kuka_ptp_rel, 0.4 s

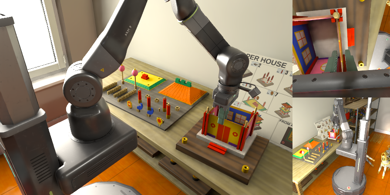R joints 35 43 93 0 44 50, 409 -325 147, 0 0 -100, -100 -9 0, 18. Torso joints 416. Base. Camera -261 -605 651, 61 61 -52, 70 -72 -2

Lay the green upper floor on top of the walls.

PTP_REL {A1 -4.90, A2 -6.87, A3 0.70, A4 0.02, A5 6.21, A6 4.85}
GRIP(41.7)
